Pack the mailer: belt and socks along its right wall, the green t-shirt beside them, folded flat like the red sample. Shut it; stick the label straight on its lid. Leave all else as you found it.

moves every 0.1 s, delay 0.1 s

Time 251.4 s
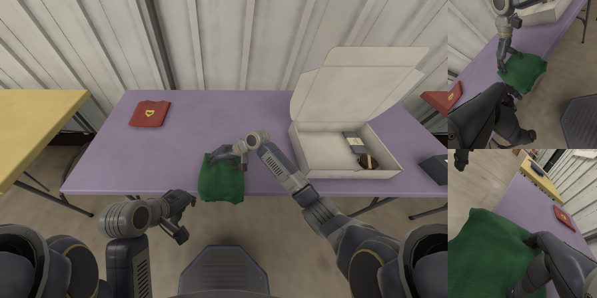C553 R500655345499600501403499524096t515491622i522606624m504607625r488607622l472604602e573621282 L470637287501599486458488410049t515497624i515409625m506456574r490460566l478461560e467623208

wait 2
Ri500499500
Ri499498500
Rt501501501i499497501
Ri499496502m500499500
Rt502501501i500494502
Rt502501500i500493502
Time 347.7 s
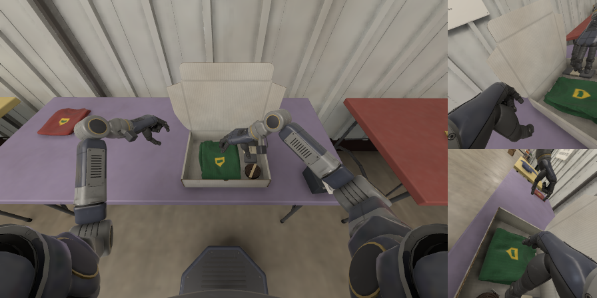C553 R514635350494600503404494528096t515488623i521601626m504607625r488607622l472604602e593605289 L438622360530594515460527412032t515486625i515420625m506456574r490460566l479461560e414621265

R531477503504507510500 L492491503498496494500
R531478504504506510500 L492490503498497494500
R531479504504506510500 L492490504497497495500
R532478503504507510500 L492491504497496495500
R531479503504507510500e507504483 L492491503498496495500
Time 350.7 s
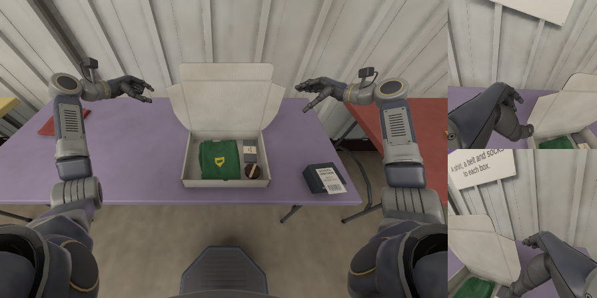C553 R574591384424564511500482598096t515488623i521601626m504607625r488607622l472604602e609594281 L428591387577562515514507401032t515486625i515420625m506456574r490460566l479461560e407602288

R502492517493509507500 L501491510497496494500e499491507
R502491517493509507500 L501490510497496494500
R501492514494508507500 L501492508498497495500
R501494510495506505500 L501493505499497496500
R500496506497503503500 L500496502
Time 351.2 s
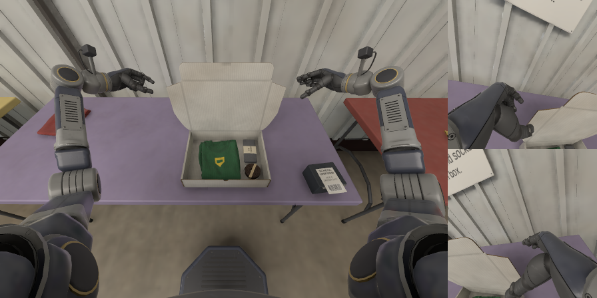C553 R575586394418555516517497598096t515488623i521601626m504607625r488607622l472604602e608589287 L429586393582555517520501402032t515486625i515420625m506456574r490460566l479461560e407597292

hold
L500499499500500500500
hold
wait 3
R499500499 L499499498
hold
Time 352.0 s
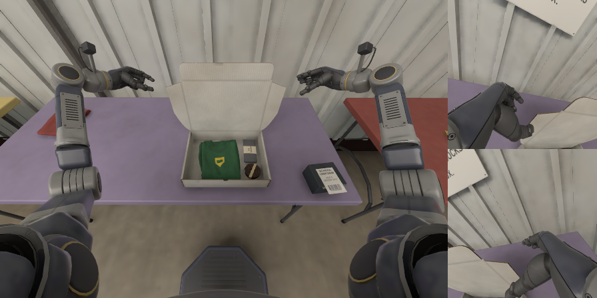C553 R575585395417554517520500598096t515488623i521601626m504607625r488607622l472604602e607588288 L429585394583553518522500402032t515486625i515420625m506456574r490460566l479461560e408597292

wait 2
Rm500498500
Ri499505498m500480499r500492501l500498501
Ri497505498m500456486r500459495l502476507
Ri495505498m502444462r502436468l506446496
Ri496504498m502457456r502445448l507438468
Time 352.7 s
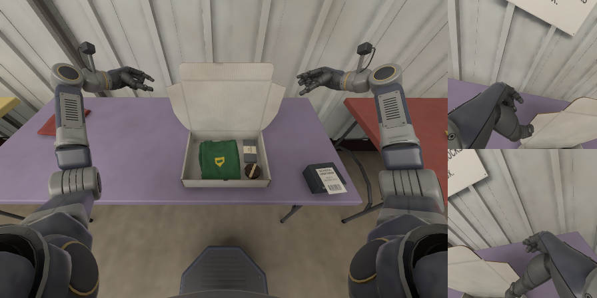C553 R575585396417554517520500598085t515488623i519602625m504574618r487581622l473591608e607588288 L429585394583553518522500402032t515486625i515420625m506456574r490460566l479461560e408597292

Rm502481467r502473454l505459455
Rr501495476l501487463
Rm500499494l500502484
Rm500500496r501500498l500502495
Rr500501496l501501497
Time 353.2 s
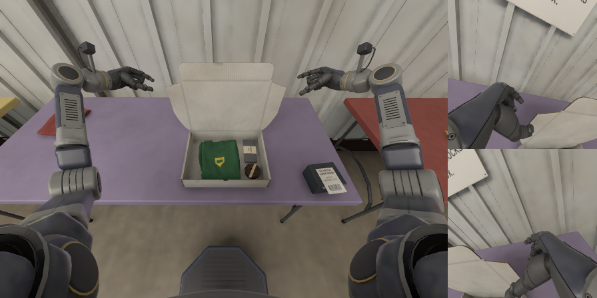C553 R575585396417554517520500598072t515488623i515606623m506544577r490539570l478539562e607588288 L429585394583553518522500402032t515486625i515420625m506456574r490460566l479461560e408597292

hold
Rm500500499
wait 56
R497501499t500505501i500488502e501498500 L502501499t500495500i500505500
R495502499t500512501i500481502 L504503499i500510500
R494503500t500512501 L507504500t500495500i500505500
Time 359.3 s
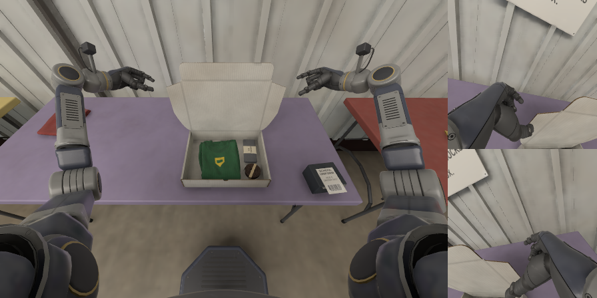C553 R574586396417554517520500598066t515490624i515599625m506544574r490540566l479540560e607587288 L429586394583553518522500402030t515484625i515423626m506456574r490460566l479461560e408597292

R492505500t500513500i500487500 L509505500t500495500i500506500
R490506500t500513500i500488500 L510506500t500495500
R490506501t500513500i500488500 L510506500t500495500
R491505501t500513500i500488500 L510505500t500491498i501510498m500500499r500500499l500500499
R491505500t500511500i500495500 L509505500t500498500i500501500m500500501r501500500l500501500
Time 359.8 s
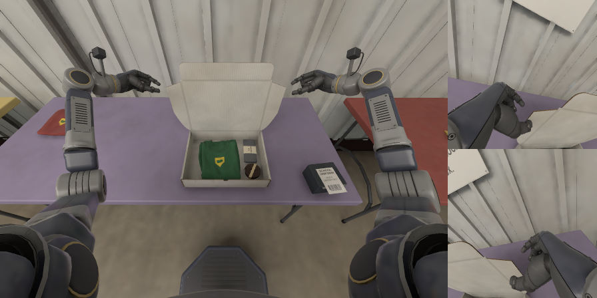C553 R570589396417554517520500598034t515511624i515577625m506544574r490540566l479540560e606589288 L434589395583553518522500402018t515477625i515430626m506457574r490460566l479461560e410599292

R490506500t500510500i500495500 L509505501m500500501
R490505501t500501500i500499500 L510506501m500500501
R491505501t501507499i501488498m500500499r500500499l500500499 L510506501
R491505501t500501500i500498500m501500500r500500499l500499500 L509506500t500501500r499500500
R491505501t499504500i499499500r500500499 L509505500
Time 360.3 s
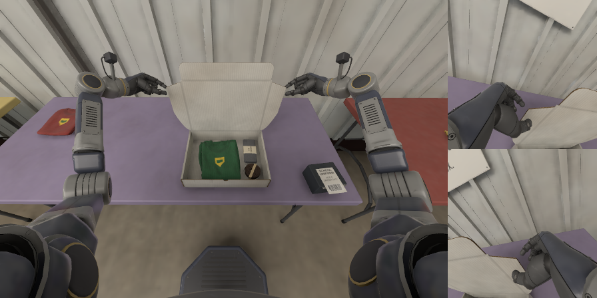C553 R565592397417554517520500598018t516522624i516567625m506544574r490540566l479540560e604592288 L440592396583553518522500402017t515475625i515431626m506457575r491460566l478461560e412602292

R490505500t500508499i500494499m500500499l500500499 L509505501
R490505500t501522494i502479493m500500497r500500497l501500497 L510505501
R491505501t500500501i500502500m499500501r500500501l501500500 L510505501
R493504501m500500502l500500501 L507504500
R495503500t499488503i498515504r500500502 L504503500
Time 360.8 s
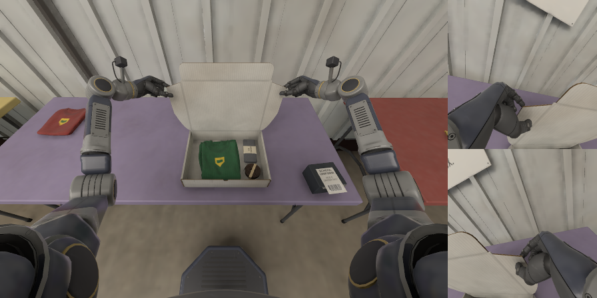C553 R560596398417554517520500598003t516533623i516559623m506544573r490540565l479539559e602594289 L445596397583553518522500402017t515476625i515431626m506457575r490460566l478461560e415604292

R497501499 L502501499
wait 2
L500499499
Rt500505500i500495500 Lt500494500i500505500
Rt500506500i500494500 Li500506500
Ri500494500 Lt500494500i500506500
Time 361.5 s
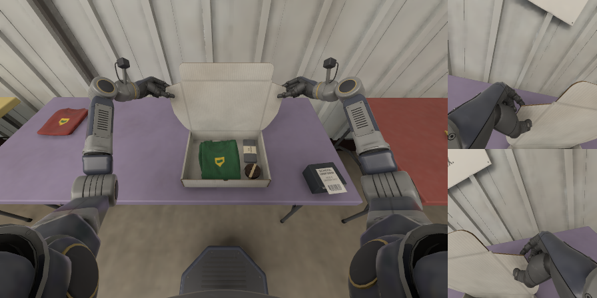C553 R559596399417554517520500598016t515525624i515569626m507544575r490540566l478539560e602594289 L446596397583553518522500402016t515475625i515431626m506457575r490460566l478461560e415604292

Rt500505500i500494500 Lt500495500i500506500
Rt500504500i501494500 Lt500495500i500506500
Rt500504500i501494500 Lt500495500i501506500
Rt500504500i501494500 Lt500495500i501506500
Rt500505500i501494500 Lt500494500i501506500
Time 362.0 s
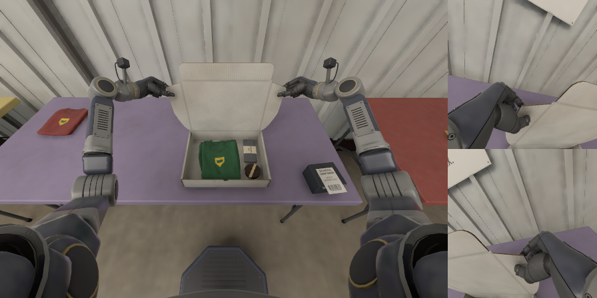C553 R559596399417554517520500598003t515533624i516559626m507544575r490540566l478539560e602594289 L446596397583553518522500402002t515466625i516441626m506457575r490460566l478461560e415604292

Rt500505500i501494500 Lt500494500i501506500
Rt500505500i501495499 Lt500494499i501505499
Rt500502499i500497499 Lt500497498i500505498
Rt500505498i500495498m500500499r500500499 Lt501493497i501508497m500500498r500500498l501499498
Rt501509497i501491497m500500497r500500497l501500497 Lt501487495i501510496m500500497r500500497
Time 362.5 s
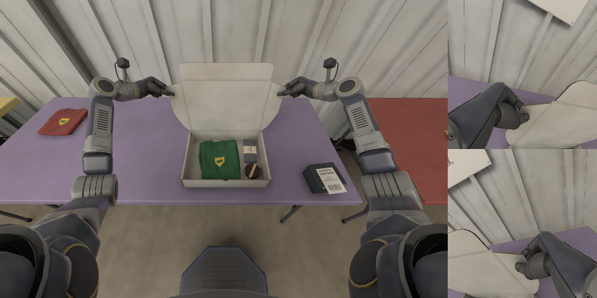C553 R559596399417554517520500598000t515537625i517553626m507544575r490540566l478539560e602594289 L445596397583553518522500402000t515462625i517448626m506457575r490460566l478461560e415604292

Rt501512496i502488496 Lt501485495m500500497l501499497
Ri502489496m500500497r500500497 Lt501486495i501507497m500500497r500500497l501500497
Ri502489496m500500497r500500497l501500497 Lm500500497r500500497
Rm500500497 Lm500500497l500500498
Rm500500497r500500497 Lm500500497r500500497l500500498
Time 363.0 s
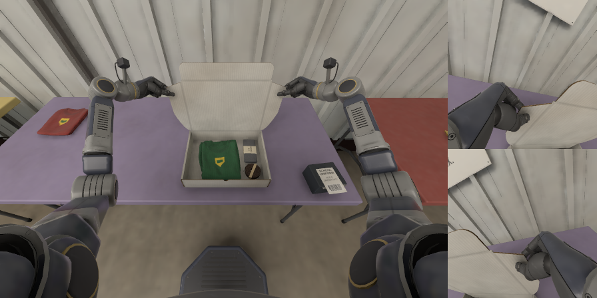C553 R559596399417554517520500598000t515538624i517551625m507544570r490540562l479539556e602594289 L446596397583553518522499402000t515463625i517450625m506457570r490460561l479461556e415604292

Rm500500497r500500497l500500498
Lm500500497r500499497l500499498
Rm500500497r500501497l500501498 L500498499
Lm500500497r500499498l500499498
Rm500500497l500501499
hold
Rm500501498r499501499l500501499 Lm500499498r500499499l500499499
R500499498500502501500 L500499498501498500500
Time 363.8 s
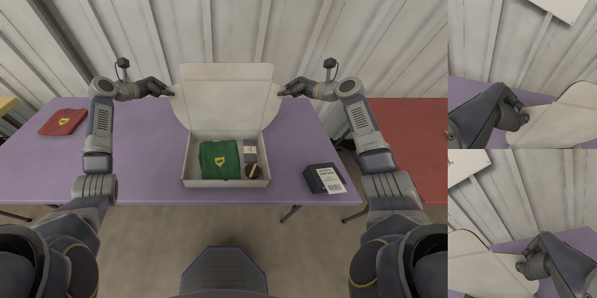C553 R559596399417554517520500598000t515538624i517551626m507544564r490541557l479540552e602594289 L446596397583553518522499402000t515463625i517450625m506456564r490459557l478459552e415604292

R499498496500505501500 L500499496501495500500
R499498494500507501500r500502499l500501499e506503491 L500499494501492500500t502486495m500499500r500499499
R499498492500509500500 L500499492501490500500
R499499492500512500500 L501499492500488500500e501511488
R498499492500513500500 L502499492500487500500
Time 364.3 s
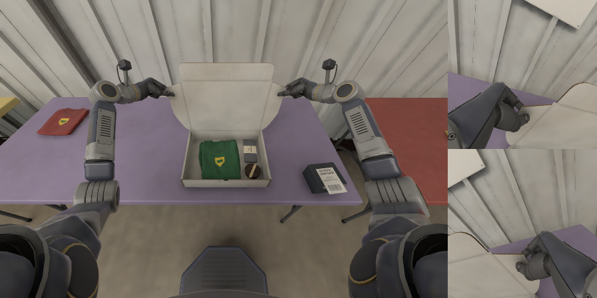C553 R559596397419553525530501595000t515539624i517552626m507545563r490543556l478542551e604596285 L446596396580553527532501405000t515463625i517450625m506455563r490458556l478458551e416608288

R497499492500513500500 L502499492500487500500
R496500492500513500500 L503499492500486500500
R496500492500513500500 L504499492501487500500
R495499492500511500500 L505499492501489500500
R493499492501510500500 L506500492500490500500
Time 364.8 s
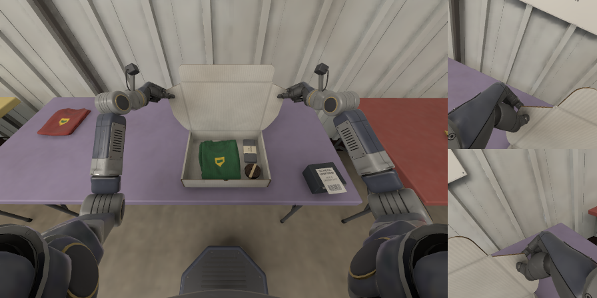C553 R558596394428553544553501585000t514539624i517552626m507545563r490543556l478542551e605600280 L446596393571553546554500416000t514464624i517449625m506455563r490457556l478458551e419615282

R493500492500510500500t504511497 L507500492500490500500
R492500492500510500500 L508500493500490500500t504485496
R490499493500510500500 L509500493500490500500
R489500493500510500500e490507505 L510500493500490500500
R489500493500509500500t504508497i502486495 L510500494500490501500
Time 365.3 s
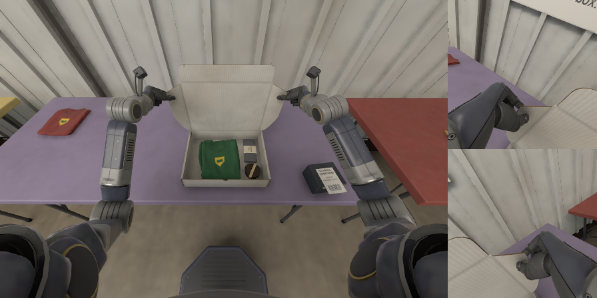C553 R557596391438553558568501573000t514541624i517554626m507545563r490543556l478542551e601606278 L447596390561552559570500428000t514462624i517449626m506455563r490457556l478458551e424619279

R489500494500509500500 L511500494500491501500
R488500494500509500500 L511500494500491500500
R489500495500507500500 L509500495500493500500
hold
L505500499500500500500
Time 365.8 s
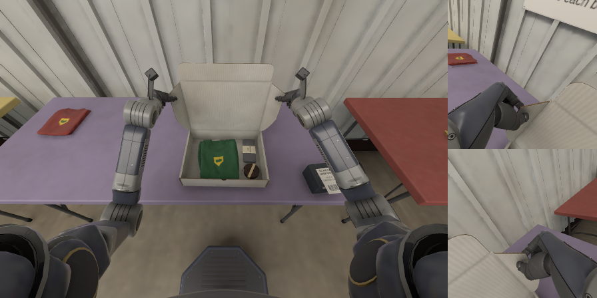C553 R555596389449552568580501560000t514541623i516554626m507545563r490543556l478542551e596609280 L449596387549552569582500442000t515460624i516448626m506455563r490457556l478458551e430621279

hold
L505500499
R493501498500500499500 L506500499500501501500
R490501498 L507501498499501501500t504488495i502510496
R487502497499501499500 L509502497499499501500
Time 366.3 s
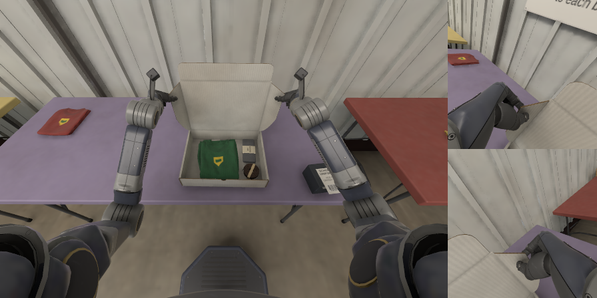C553 R554596388450552569581500559000t514541623i516554626m507545563r490543556l478542551e596609281 L450596387548552570582500443000t515460624i516448626m506455563r490457556l478458551e430622279

R487501496499504499500t504506498 L510501497499496501500
R488501495499507500500 L511500496499494500500
R488500495500509500500 L512500496500492500500
R488500496500509500500e489498513 L513500496500491500500
R488501496500509500500e489496514 L513500496500491500500
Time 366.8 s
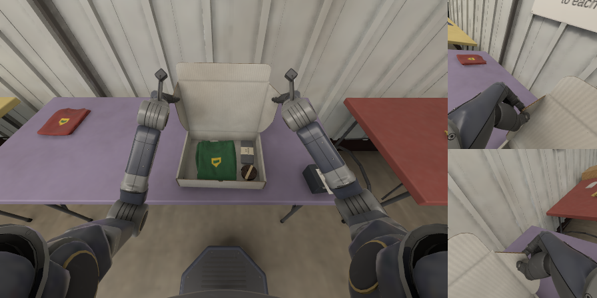C553 R551596387458553574587500549000t514541623i516554626m507545563r490543556l478542551e591610284 L452596386540553575588501453000t516461624i517448626m506455563r490457556l478458551e433622280

R488501497500509499500 L513500496500492500500
R487500497499509499500 L513500497499492500500e506494510
R487500498499509500500 L513500498499492500500
R487501498500509500500 L513501498500492500500t500487496
R488501499500509500500 L513501498500492500500
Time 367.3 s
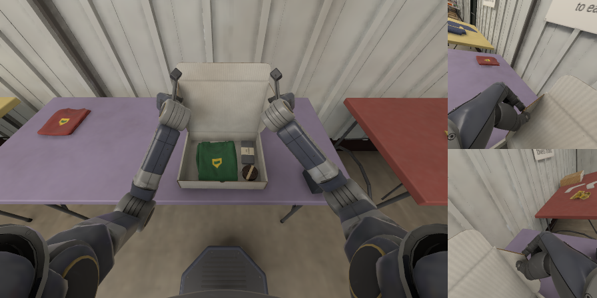C553 R547596386473553580595500532000t515541623i516554626m507545563r490543556l478542551e585609290 L456596385525553581595500470000t517461624i517447626m506455563r490457556l478458551e437620284

R489501499499508500500t502506498i503485494 L513501499499492500500
R490501500499507500500 L512501500499493500500
R491501500499506500500t501507498 L511501500499495500500
R493500500499504500500 L509501499499497500500
R495500499
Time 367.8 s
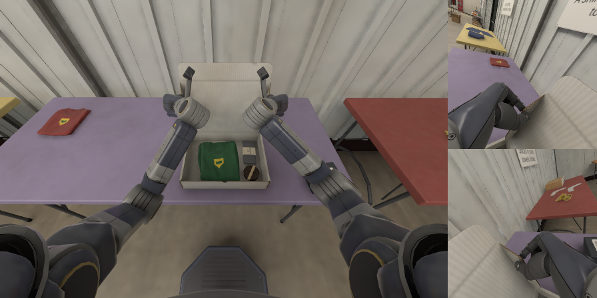C553 R544596386486553584599500516000t517539624i517554626m507545563r490543556l478542551e577607296 L459596385512553584599500486000t517461624i517447626m506455563r490457556l478458551e443617289

hold
hold
R496501496 L504502497t499488496
R496502493500498500500 L504502493500503500500
R497503488501498501500t499508497i502484494 L504504488
